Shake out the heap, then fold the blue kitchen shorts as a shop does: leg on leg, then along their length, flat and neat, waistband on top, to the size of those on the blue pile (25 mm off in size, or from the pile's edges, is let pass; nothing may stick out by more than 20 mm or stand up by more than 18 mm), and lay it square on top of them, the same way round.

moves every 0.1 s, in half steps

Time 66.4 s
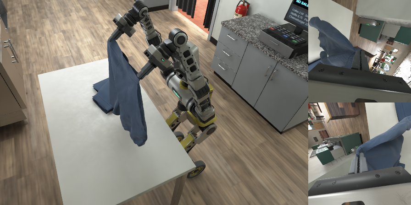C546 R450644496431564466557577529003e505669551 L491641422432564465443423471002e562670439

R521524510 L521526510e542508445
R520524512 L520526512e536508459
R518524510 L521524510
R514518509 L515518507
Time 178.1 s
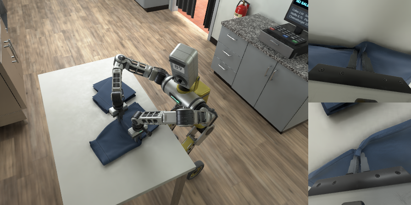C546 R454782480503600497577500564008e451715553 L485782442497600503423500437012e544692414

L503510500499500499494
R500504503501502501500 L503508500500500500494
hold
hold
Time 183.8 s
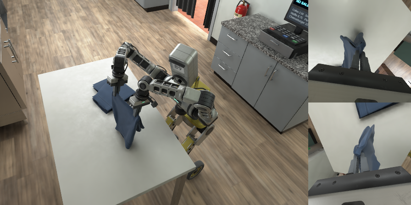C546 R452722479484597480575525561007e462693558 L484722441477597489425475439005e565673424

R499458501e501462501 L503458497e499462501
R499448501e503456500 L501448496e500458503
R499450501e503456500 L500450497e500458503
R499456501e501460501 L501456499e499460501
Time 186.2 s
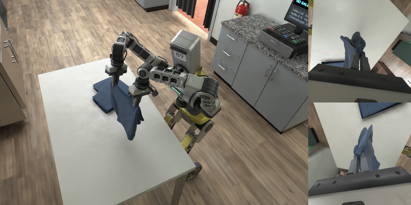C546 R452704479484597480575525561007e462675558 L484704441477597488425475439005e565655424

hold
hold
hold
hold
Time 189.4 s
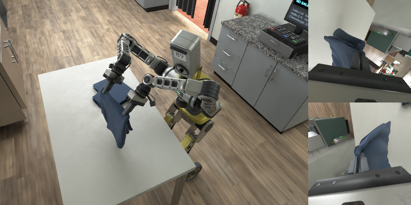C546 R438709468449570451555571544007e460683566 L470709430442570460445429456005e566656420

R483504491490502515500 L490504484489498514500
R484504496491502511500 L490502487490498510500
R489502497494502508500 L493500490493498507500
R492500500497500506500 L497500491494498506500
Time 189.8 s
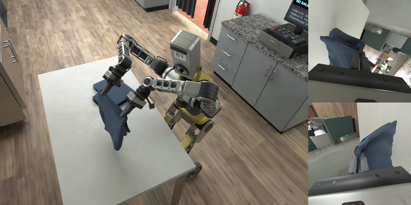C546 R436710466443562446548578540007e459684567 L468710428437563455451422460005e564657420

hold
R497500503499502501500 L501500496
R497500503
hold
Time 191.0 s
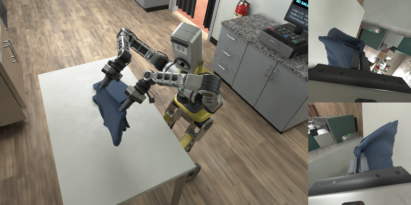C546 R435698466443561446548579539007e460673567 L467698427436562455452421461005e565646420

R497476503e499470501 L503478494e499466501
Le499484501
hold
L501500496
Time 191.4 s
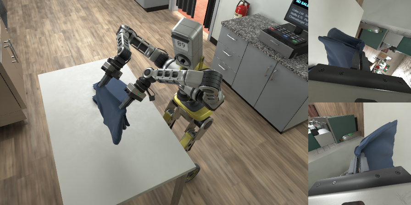C546 R435695466443561446548579539007e459669567 L467695427436562455452421461005e564642420

hold
hold
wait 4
B499500504
B496500511
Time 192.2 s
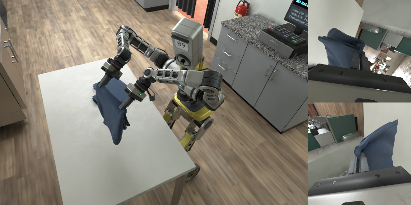C546 R436695465443561445547579539007e459669567 L468695427436562454452421460005e565642420

B493500519
B490500527
R499498501 B487500534
L506498494 B484499542
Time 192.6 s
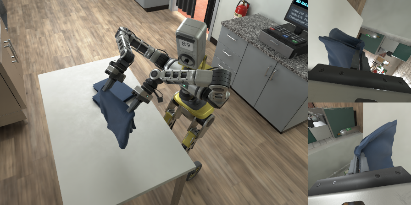C546 R444695456448561440544579543007e458669561 L480695421441562449456421456005e575642423

L506498494 B481499549
B479499555
B477499560
B476498566
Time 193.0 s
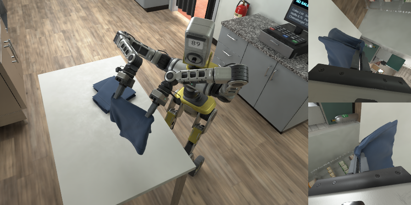C546 R462695442460561432535579550007e457669548 L503695414450562439464421449005e596642432

R497500503 B474498571
B472498574
R499498501 B471498577
L506498497 B470498579
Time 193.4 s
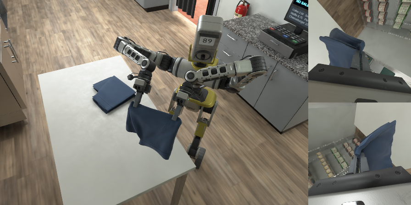C546 R489695429476561425523579557007e459669531 L535695411466562429477421443005e621642449

R496498501 B470498580
B470498581
L504500499 B470498581
B470498580
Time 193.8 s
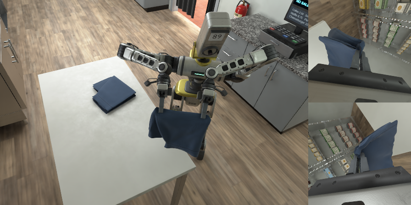C546 R516695422493561421510579561007e466669514 L566695415482562423490421439005e643642474

B471497577
B472498575
R494500500499500501500 B474498571
B475498567
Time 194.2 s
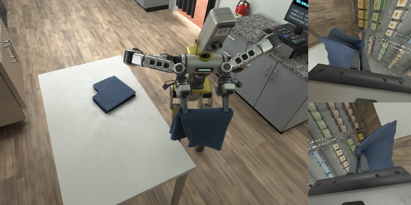C546 R549695422514561422494579561007e476669499 L599695428502561421506421439005e658642502

B477499562
R493498499 B479499557
L504500499 B481499550
R493500499 B484499543
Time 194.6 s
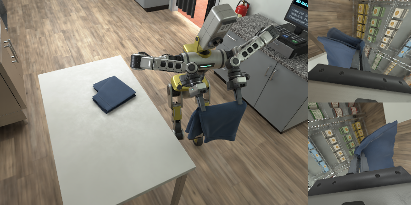C546 R570695427527561426483579559007e486669490 L618695441515561423516421441005e664642525

B487500536
L503500500 B489500529
B492500521
R493498499 B495500513
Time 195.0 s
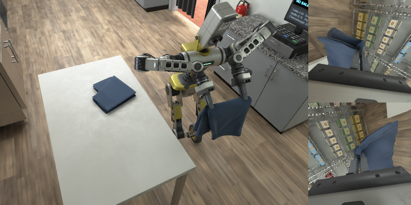C546 R579695431533561428479579557007e491669486 L626695448521561424521421442005e665642537

L501500499
B495500501
B486500500
B476500500
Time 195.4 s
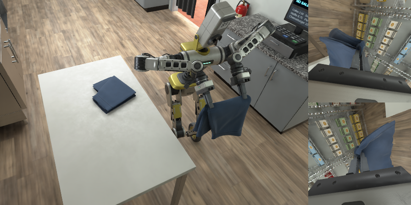C546 R579695434533561428478579557007e491670489 L626695452522562425521421442005e665642541

B467500500
B458500500
B451500500
B445500500
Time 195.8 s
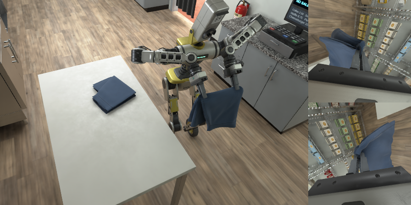C546 R573695453533561428478579557007e486670505 L620695471522562424521421442005e659642557

B440500500
B436500500
B433500501
L504498501 B433500501
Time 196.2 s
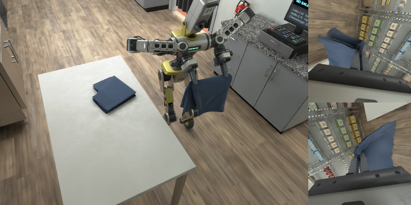C546 R564695480533561428478579557007e477670532 L611695498522561424521421442005e650642584

B434500500
B435500500
B438500500
B444500500
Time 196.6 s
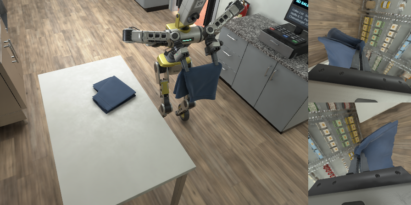C546 R555695508534561428478579557007e468670559 L602695526522561424521421442005e642642612

B450500500
B457500500
B464500500
B473500500
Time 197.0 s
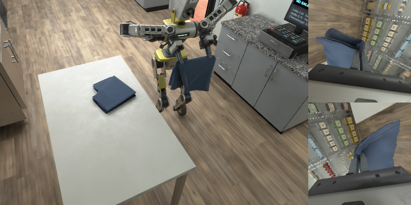C546 R550695525534561428478579557007e462670578 L597695543522561424521421442005e635642631

B483500500
B493500500
B499500497
B501500490
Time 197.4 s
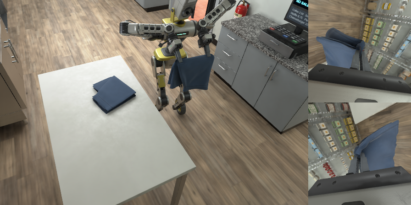C546 R549695527533561428478579557007e460670583 L595695545522561424521421442005e634642635

B500500480
R493498499 B499500471
B499500463
L503500500 B500500455
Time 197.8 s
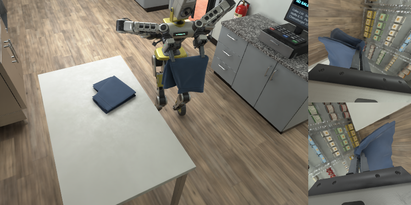C546 R535695528526561425484579559007e454670591 L583695541514561422515421440005e631642628

R493500499500504500500 L503500500 B500500448
B500500441
L503498500 B500500435
B500500430
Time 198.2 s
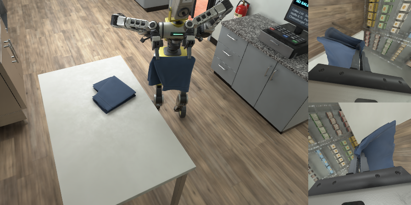C546 R510695534511561422497579561007e443670609 L560695538500562421504421439005e624642614

B500500427
L503500500499500499500 B500500424
B500500421
B500500420
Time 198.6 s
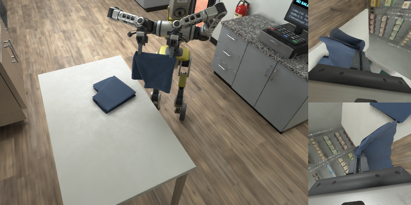C546 R480695548492561421511579560007e433670637 L530695539481561423489421440005e610642599

R496498501 B500500420
R496498501 B500500421
B500500422
B500500425
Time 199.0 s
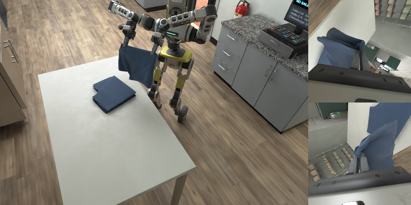C546 R455695569473561426525579556007e430670666 L501695548463561430475421444005e593642586

B500500429
B500500435
B500500440
B500500446
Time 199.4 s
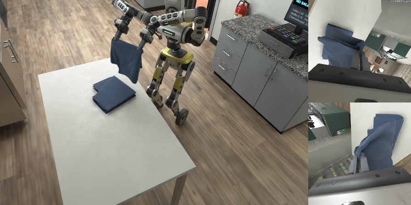C546 R438695590459561432536579550007e434670691 L479695561450561439464421450005e577642580

R497498500 L506500497 B500500453
B500500461
L506498494 B500500470
R499500501 B500500478
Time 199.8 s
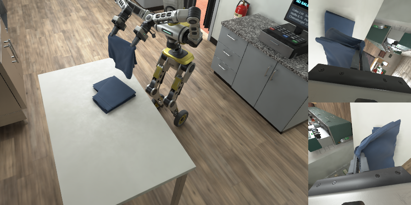C546 R431695603452561437541579545007e438670705 L469695569443561445459421455005e566642577

B500500487
R497500500501500501500 B501500495
B509500499
L503500494 B523500500
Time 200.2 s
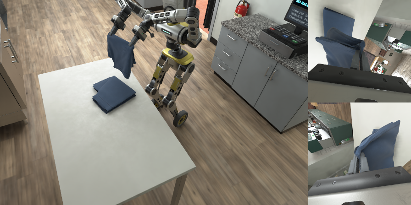C546 R429695603451561438541579545007e438670707 L466694569442561446458421456005e563642576

B538500500
R493502499 B549500500
B556500499
B558500499
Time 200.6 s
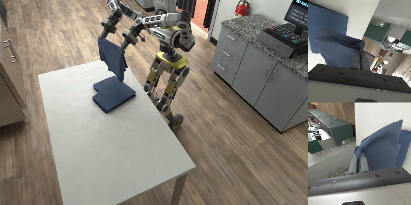C546 R412695587451561438541579545007e424670693 L450695553442561446458421455005e549642562

B555500499
B548500499
B537500500
B524500500
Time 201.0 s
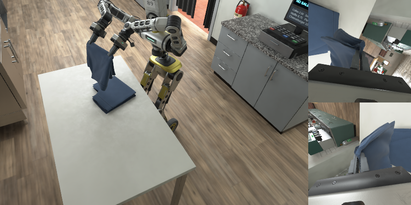C546 R398695573451561438542579545007e409670678 L435695539442561446458421455005e534642546

B509500500
hold
hold
hold
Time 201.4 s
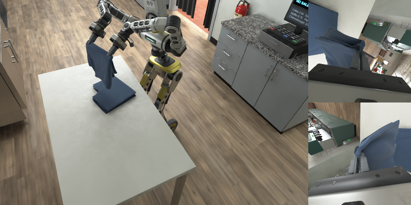C546 R398695573451561438541579545007e407670676 L435695539442561446458421455005e532642545

hold
hold
hold
R500500500500500500500 L500500500500500500500
